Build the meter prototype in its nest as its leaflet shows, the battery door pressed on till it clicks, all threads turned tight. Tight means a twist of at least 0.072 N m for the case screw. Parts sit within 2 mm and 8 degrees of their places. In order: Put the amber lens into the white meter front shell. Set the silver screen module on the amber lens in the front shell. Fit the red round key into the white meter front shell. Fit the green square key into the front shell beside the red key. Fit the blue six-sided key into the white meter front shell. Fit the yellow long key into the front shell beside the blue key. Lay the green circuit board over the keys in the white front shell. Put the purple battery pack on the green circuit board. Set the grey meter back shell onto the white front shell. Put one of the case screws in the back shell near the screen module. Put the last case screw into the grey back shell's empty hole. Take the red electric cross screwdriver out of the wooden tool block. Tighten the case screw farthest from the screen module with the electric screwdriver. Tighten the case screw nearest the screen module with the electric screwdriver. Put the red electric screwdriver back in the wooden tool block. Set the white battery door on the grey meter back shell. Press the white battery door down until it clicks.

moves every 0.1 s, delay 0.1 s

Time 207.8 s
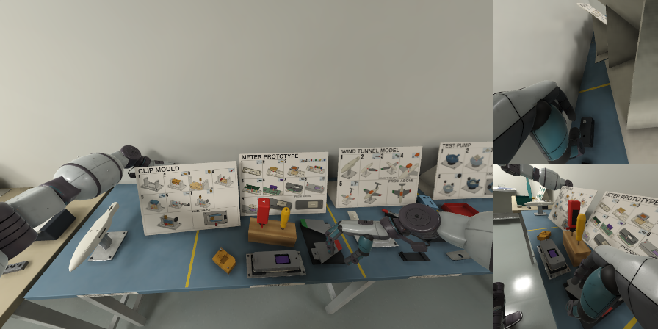C538 R583651319471591469427500568034t521531653i530585654m506586654e673551235 L400659416511599506414513451006t524461633i527423636m509446593e362584295

L500500500
hold
L505503501
L513508501500501501500
L519513501
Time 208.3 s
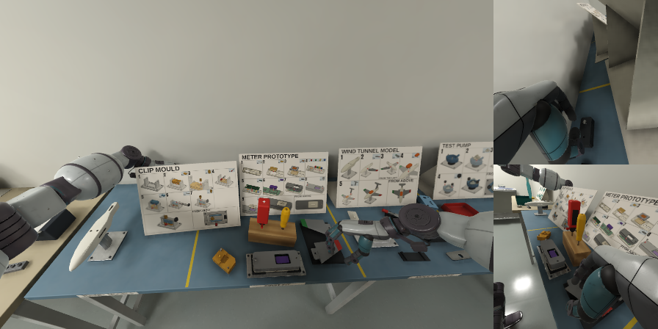C538 R583651319471591469427500568034t521531653i530585654m506586654e673551236 L402660416511599506414513451006t524461633i527423636m509446593e363585296

L518515501
L512515501500501500500e507504504
L505514500
L501509500
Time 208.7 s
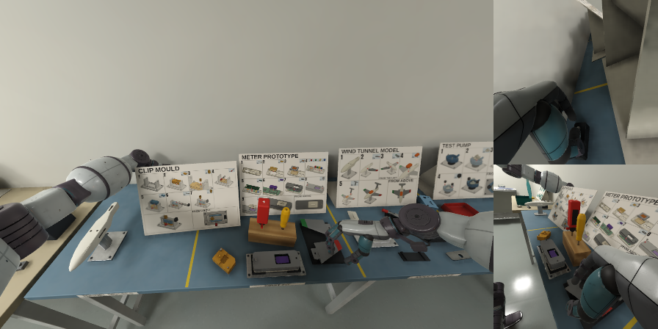C538 R583652319471591469427500568034t521531653i530585654m506586654e673551236 L407666417511599506413512453006t524461633i527423636m509446593e366587298

L500506499
hold
hold
hold
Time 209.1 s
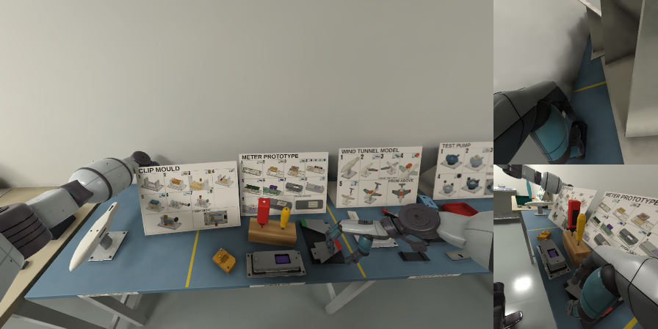C538 R583652319471591469427500568034t521531653i530585654m506586654e673551236 L407668417511599506413512453006t524461633i527423636m509446593e366588298

Lt500497500i500504499
Lt500495500i500506499
hold
Lt500497500i501505500
Lt500497500i501504500
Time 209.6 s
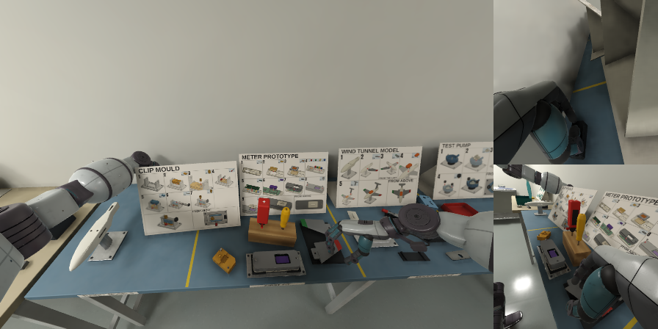C538 R583652319471591469427500568034t521531653i530585654m506586654e673551236 L407668417511599506413512453000t524457633i527428635m509446593e366588298

Li501504500
Lt500497500i500504500
Lt500500499i500501500
Lt500498498i500502498m500500497
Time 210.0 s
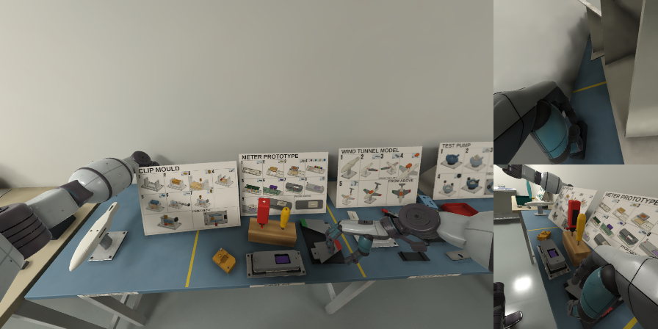C538 R583652319471591469427500568034t521531653i530585654m506586654e673551236 L407668417511599506413512453000t524455633i528432636m509446593e366588298

Lm500501496
Lt500497499i500503499
Lm500500496
Lm500500496
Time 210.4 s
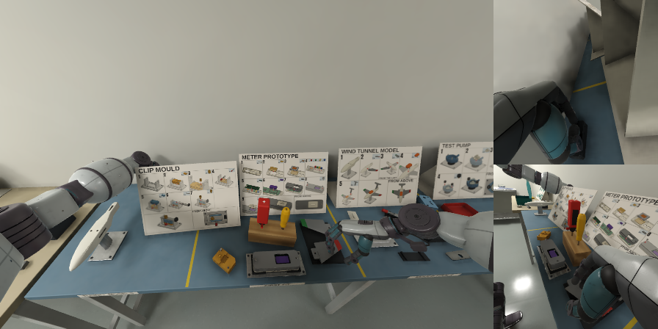C538 R583652319471591469427500568034t521531653i530585654m506586654e673551236 L407668417511599506413512453000t524455633i527432635m509446589e366588298

Lm500500496
hold
L500498500m500499497
L500494500
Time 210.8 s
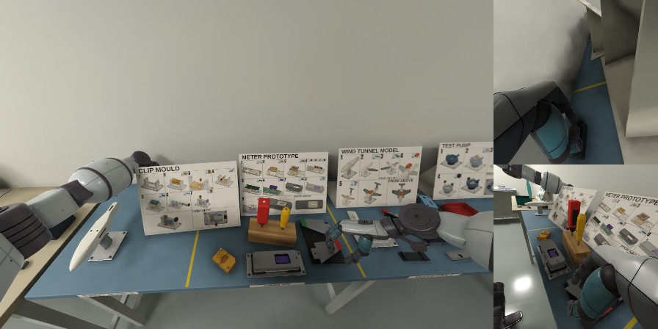C538 R583652319471591469427500568034t521531653i530585654m506586654e673551236 L407668417511599506413512453000t524455633i527432636m509446585e366587298

L499491500
L498489500
L492490499
L481489498
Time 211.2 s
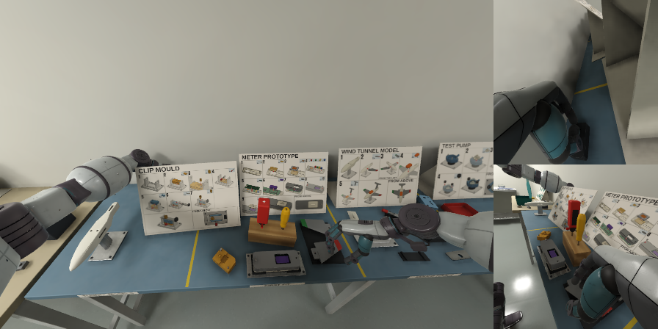C538 R583652319471591469427500568034t521531653i530585654m506586654e673551236 L407664417510599506413512453000t524455633i527432636m509445583e365586297

L473490497
L469489497
L472483497e491489496
L476471497e488483495
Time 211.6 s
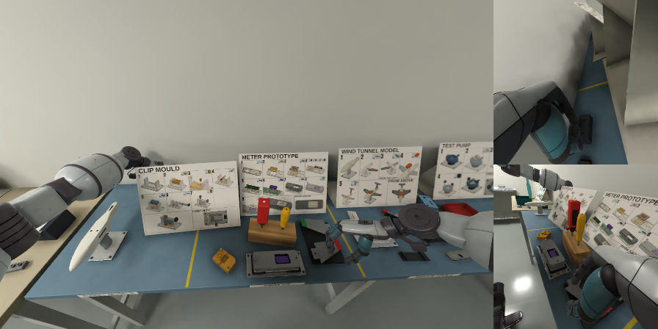C538 R583652319471591469427500568034t521531653i530585654m506586654e673551236 L396659416511599506413512453000t524455633i527432636m509445583e362583295

L482458497e486478493
L489448497e487477493
L494443497e487475494
L496442498e489475495
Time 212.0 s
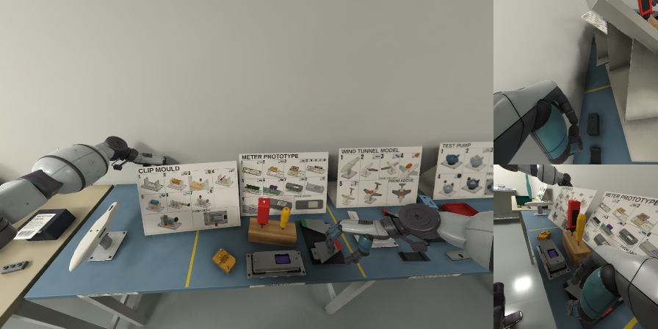C538 R583651319471591469427500568034t521531653i530585654m506586654e673551236 L390645414510599506413512453000t524455633i527432636m509445583e357576293

L496443498e490476495
L497442498e492477496
L499443494e491477494
L504443490e490478491
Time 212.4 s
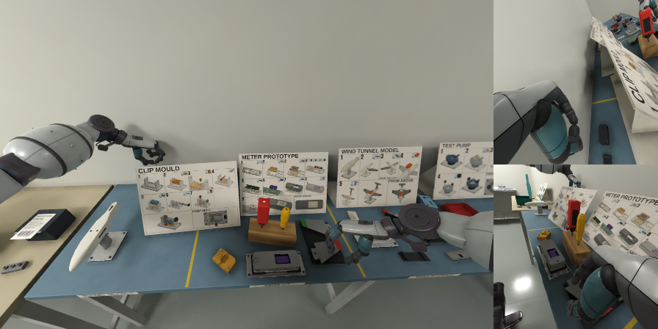C538 R583652319471591469427500568034t521531653i530585654m506586654e673551236 L388618413510599506413512453000t524455633i527432636m509445583e352564290

L511447482e487480486
L520454475e485484480
L528463468e483487476
L534472464e483490474
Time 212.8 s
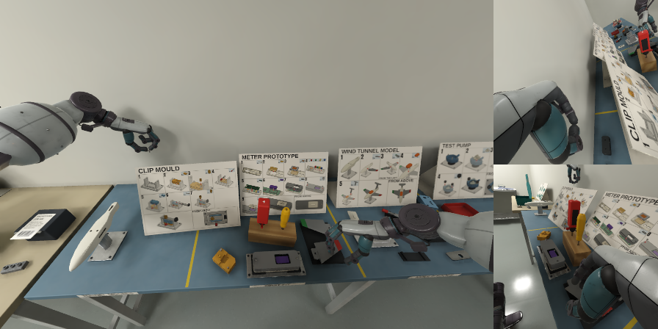C538 R583652319471591469427500568034t521531653i530585654m506586654e673551236 L394597405510599506413512453000t524455633i527432636m509445583e346557282

L537480461499500499500e485493474
L539484461e487494475
L540489461e488494477
L541498460499500499500
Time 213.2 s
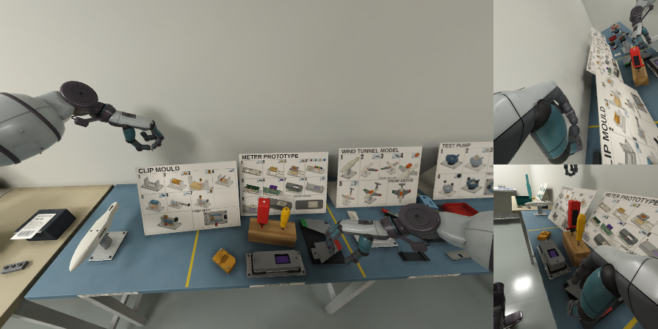C538 R583652320471591469427500568034t521531653i530585654m506586654e673551236 L409589389510599506413511452000t524455633i527432636m509445583e340554272

L542504460
L542509462500499499500
L541519464
L540526466500499499500
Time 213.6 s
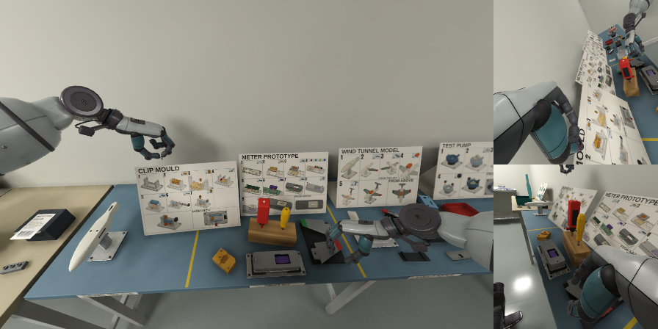C538 R583651319471591469427500568034t521531653i530585654m506586654e673551236 L426591373510599506414511451000t524455633i527432636m509445583e337554265

L538529468500499499500
L537532469500499499500e498504494
L537533470500499499500
L537534470
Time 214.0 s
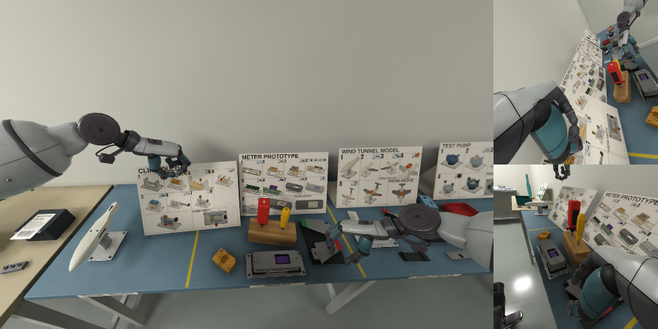C538 R583651319471591469427500568034t521531653i530585654m506586654e673551235 L439602361510599506414512450000t524455633i527432636m509445583e336556263

L538534469500499500500i501503497
L538534470500499500500
L537533470500498499500
L536534470
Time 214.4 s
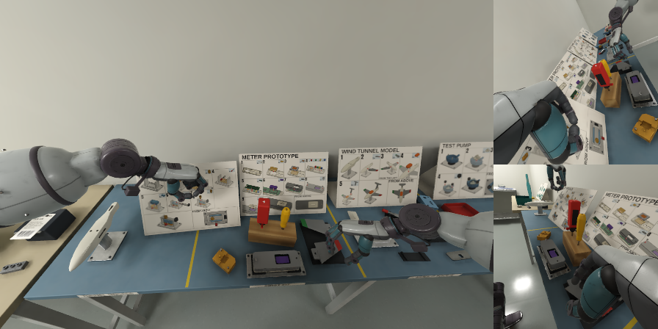C538 R583651319471591469427500568034t521531653i530585654m506586654e673551235 L457617347510599506415512448000t524455633i528432635m509445583e338562265

L538532470500498500500
L540531470500498500500
L543528472500497500500e516526522
L545526474500495500500e521531526
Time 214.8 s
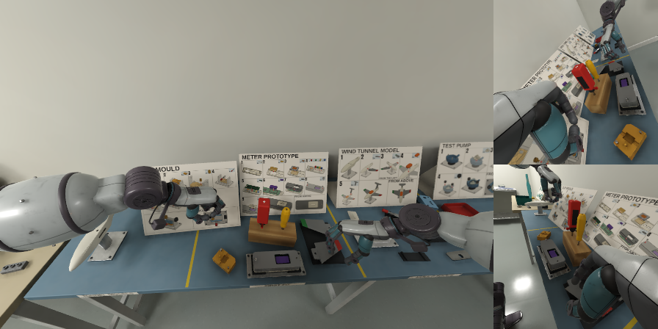C538 R583651319471591469427500568034t521531653i530585654m506586654e673551236 L473630335510599506417512445000t524455633i528432635m509445583e343571272

L549522476500493500500e528537530
L552519478500492500500e535544532
L553515480501491500500e542547533
L554515480501490500500e548550533
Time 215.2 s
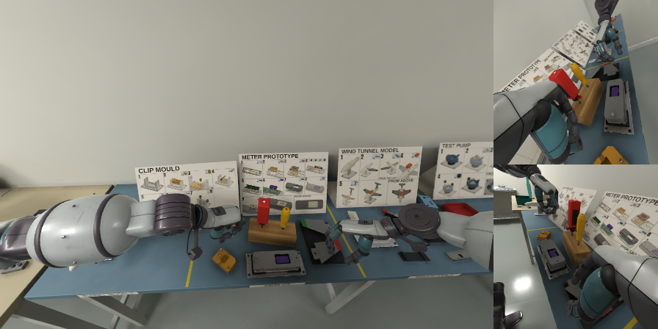C538 R583651319471591469427500568034t521531653i530585654m506586654e673551236 L490638326509599507422511439000t524455633i528432635m509445583e352584282

L555514482501489500500e555551533
L555513485500488500500e563551531
L554512489500486500500e569549528
L553511493501484501500e574546524
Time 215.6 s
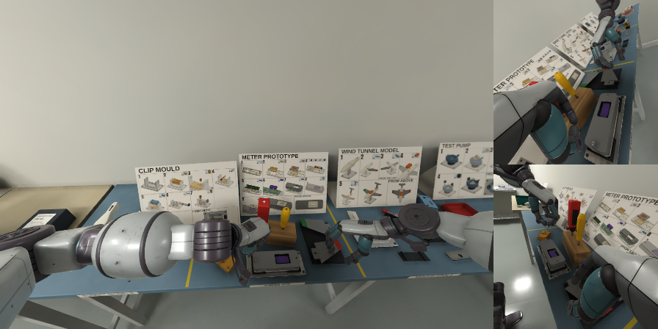C538 R583652319471591469427500568034t521531653i530585654m506586654e673551236 L515644319508599508434511426000t524455633i528432635m509445583e381609298

L551509498501482501500e576541519
L548508501501482501500t501497499i500503500e575535514
L544511502500482501500e569530509
L540515502500484501500e563526503
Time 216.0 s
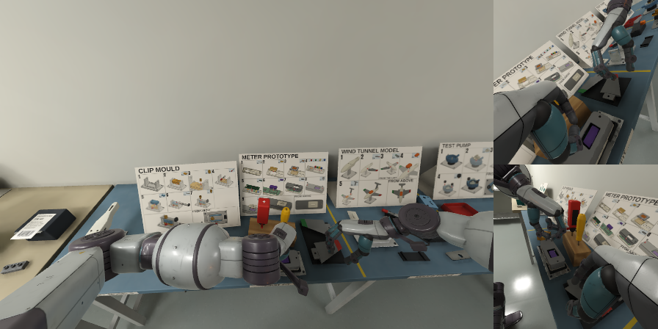C538 R583652319471591469427500568034t521531653i530585654m506586654e673551236 L535648318506599510455511412000t524455634i528432635m509445583e410624304

L530519502501488501500e545520498
L516523502501493501500e522513495
L504520501
L499511500
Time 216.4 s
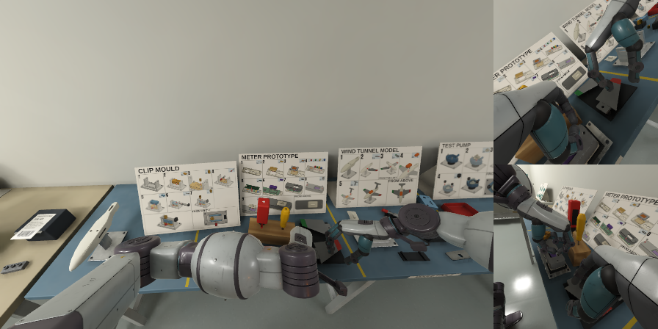C538 R583652319471591469427500568034t521531653i530585654m506586654e672551236 L545656319503599510468511406000t524455634i527433636m509445583e422630302

hold
hold
hold
L501501500501500501500
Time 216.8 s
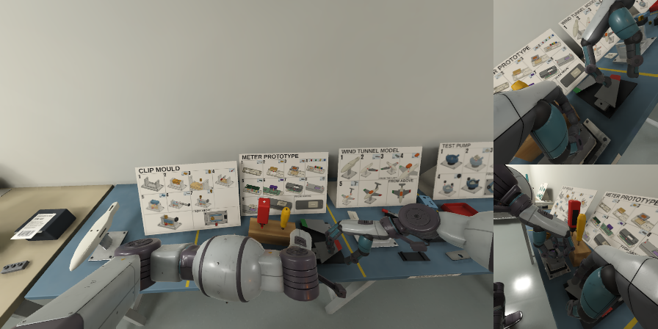C538 R583652319471591469427500568034t521531653i530585654m506586654e673551236 L545657319504599511468511406000t524455634i527433636m509445583e422630302

L500502500502500502500
L500502500502500502500
L501502500502500502500
L501502500502500502500
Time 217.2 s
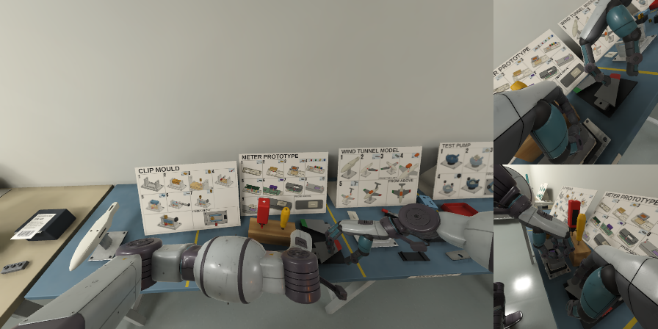C538 R583652319471591469427500568034t521531653i530585654m506586654e673551236 L545658319501599513468513406000t524455634i527433636m509445583e424630302

L501502500502500503500
L500502500502500503500
hold
L500501500501500501500
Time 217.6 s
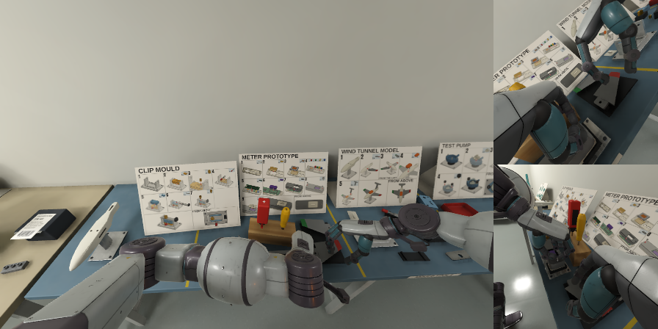C538 R583652319471591469427500568034t521531653i530585654m506586654e673551236 L545659319498599516468514406000t524455634i527433636m509445583e425630303

hold
hold
L500502500
L500503500
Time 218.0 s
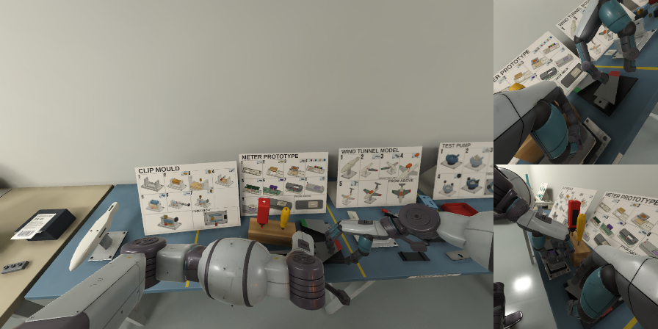C538 R583652319471591469427500568034t521531653i530585654m506586654e673551236 L545659319497599516468515407000t524455634i527433636m509445583e426630303

L500504500
L500503500
L500502500
hold
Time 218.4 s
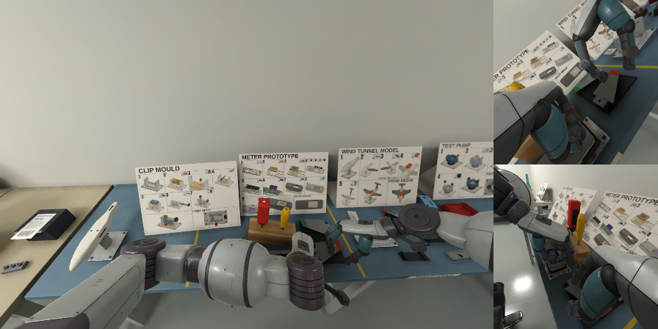C538 R583652319471591469427500568034t521531653i530585654m506586654e673551236 L545660319497599516468515407000t524455634i527433636m509445583e425631303

hold
L500502500t500498499i500501499
Lt501500500i500501500
Lt500501500i500499500
L500498500
L500486500t500502500i500498500
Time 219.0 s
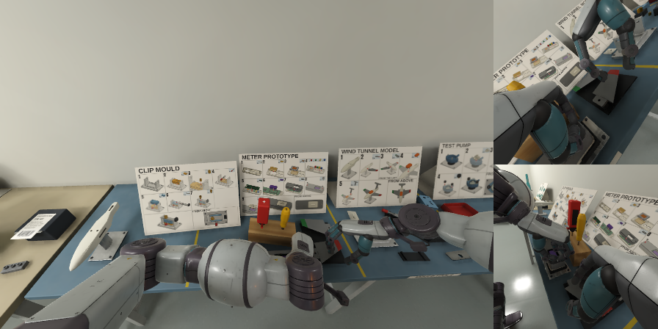C538 R583652319471591469427500568034t521531653i530585654m506586654e673551236 L545660319497599516468514407000t524456634i527432636m509445583e425631302

L500472500t500504500i499494500m500500504e507491511
L500466500t500504500i499493500m500501507e509488513
L501469500t500502500m500500507e509490511
L501481500m500500505
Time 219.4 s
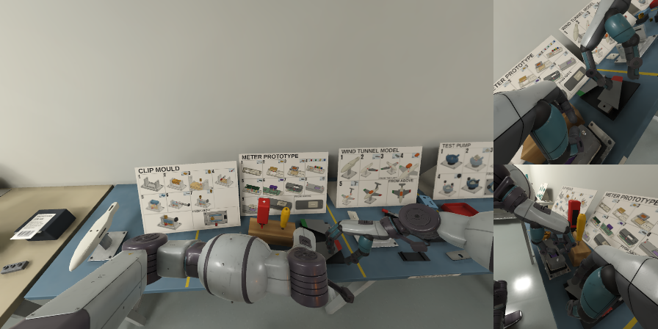C538 R583651319471591469427500568034t521531653i530585654m506586654e673551236 L545651319497599516467515407002t524459634i527427636m509446587e427628306

Lt500499500m500500503
hold
hold
Lm500500501 B499500500
B492497501
